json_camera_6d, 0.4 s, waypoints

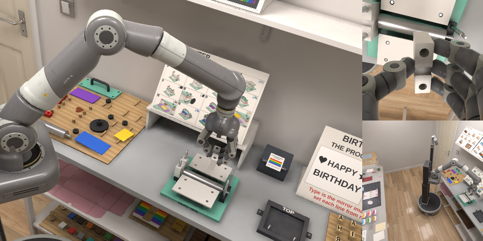R 121 116 1208, -11 80 59, 96 24 -15, 17, tips 0 -21 175, 30 19 177, 0 19 177, -30 20 177. Camera 1011, 15 -78 -60
{"arm": {"position": [0.121, 0.116, 1.208], "rotation": [0.261, -0.552, 0.792, 0.959, 0.242, -0.148], "gripper": 0.017, "thumb": [0.000, -0.021, 0.175], "index": [0.030, 0.019, 0.177], "middle": [0.000, 0.019, 0.177], "ring": [-0.030, 0.020, 0.177]}}

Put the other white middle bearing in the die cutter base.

{"arm": {"position": [0.187, 0.149, 1.208], "rotation": [0.429, -0.499, 0.753, 0.897, 0.332, -0.291], "gripper": 0.003, "thumb": [0.000, -0.010, 0.170], "index": [0.030, 0.012, 0.175], "middle": [0.000, 0.013, 0.175], "ring": [-0.030, 0.015, 0.175]}}
